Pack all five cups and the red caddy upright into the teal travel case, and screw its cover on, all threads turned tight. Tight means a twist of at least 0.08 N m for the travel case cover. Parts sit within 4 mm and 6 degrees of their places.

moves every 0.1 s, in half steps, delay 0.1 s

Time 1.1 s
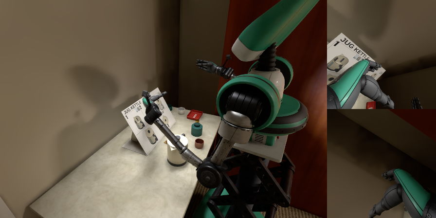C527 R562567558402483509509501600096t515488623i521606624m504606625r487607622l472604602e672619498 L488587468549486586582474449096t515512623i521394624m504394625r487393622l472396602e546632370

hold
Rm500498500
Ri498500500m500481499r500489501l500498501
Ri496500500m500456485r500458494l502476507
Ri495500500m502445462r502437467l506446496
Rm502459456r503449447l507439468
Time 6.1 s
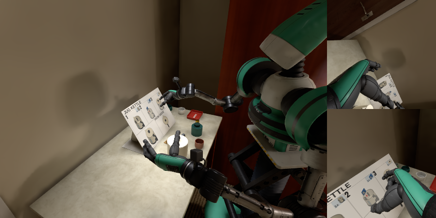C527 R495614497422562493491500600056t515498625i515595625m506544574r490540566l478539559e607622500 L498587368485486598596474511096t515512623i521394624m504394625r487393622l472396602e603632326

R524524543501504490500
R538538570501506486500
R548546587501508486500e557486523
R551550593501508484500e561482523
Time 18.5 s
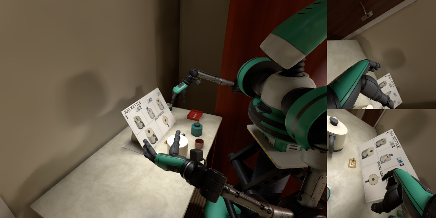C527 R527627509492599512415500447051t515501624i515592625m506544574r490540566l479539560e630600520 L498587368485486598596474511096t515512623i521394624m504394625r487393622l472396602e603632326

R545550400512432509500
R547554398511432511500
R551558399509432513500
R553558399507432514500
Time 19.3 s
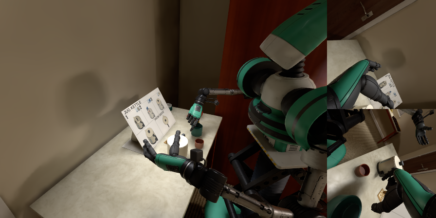C527 R548650467462592502495500400051t515501624i515592625m506544574r490540566l479539560e644604512 L498587368485486598596474511096t515512623i521394624m504394625r487393622l472396602e603632326

R546544422499434516500
R531528450497450512500
R515512477498468508500
R504504494498484502500
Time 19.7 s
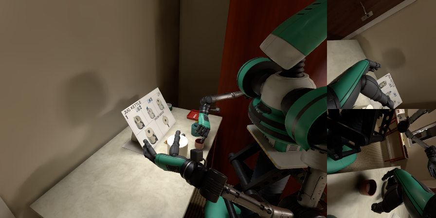C527 R553655458456589489525500403051t515501624i515592625m506544574r490540566l479539560e642604513 L498587368485486598596474511096t515512623i521394624m504394625r487393622l472396602e603632326

hold
hold
R500498500500500500500
hold
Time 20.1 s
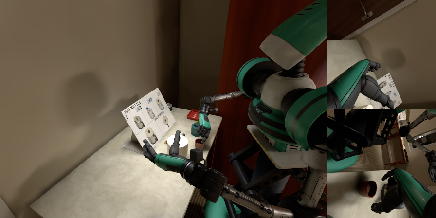C527 R553655457457589487528500404051t515501624i515592625m506544574r490540566l479539560e641604513 L498587368485486598596474511096t515512623i521394624m504394625r487393622l472396602e603632326

hold
hold
R504514498t500505500i500496500
R506528496
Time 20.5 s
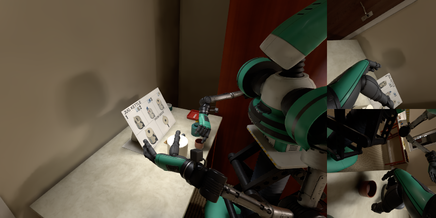C527 R553656457457589487528500404050t515502624i515591625m506544574r490540566l479539560e642604513 L498587368485486598596474511096t515512623i521394624m504394625r487393622l472396602e603632326

R506536496t500505500i500496500
R502532500t500505500i500496500
R502524500i500496500
R500512500t500504500i500496500
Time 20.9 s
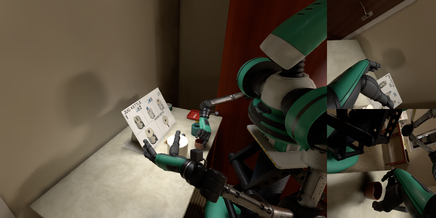C527 R554662457457589487528500404041t515509624i515585625m506544574r490540566l479539560e642605512 L498587368485486598596474511096t515512623i521394624m504394625r487393622l472396602e603632326

R500504500t500504500i500495500
R500500500t500504500i500495500
Rt500504500i500495500
Ri500495500
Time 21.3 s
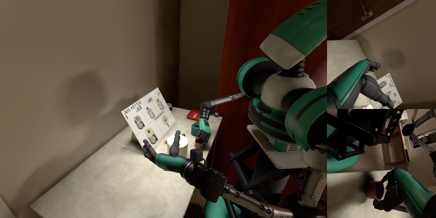C527 R554663457457589487528500404034t515512624i515580626m506544574r490540566l479539560e642605512 L498587368485486598596474511096t515512623i521394624m504394625r487393622l472396602e603632326

Rt501500500i500499500
Rt501505500i501494500m500500499r500500499l500500499
Rt501512499i502489499m500500497r500500497l501500497
Rt501515498i502486498
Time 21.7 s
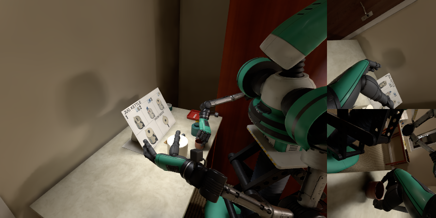C527 R554663457457589487528500404033t515513624i515578626m506544573r490540565l479539559e642605512 L498587368485486598596474511096t515512623i521394624m504394625r487393622l472396602e603632326

Rm500500497r500500497l501501497
Rt500516498i501484497m500500497r500500497l501501497
R500496500m500500497
R498476502500504500500m500500497r500500497l500500498
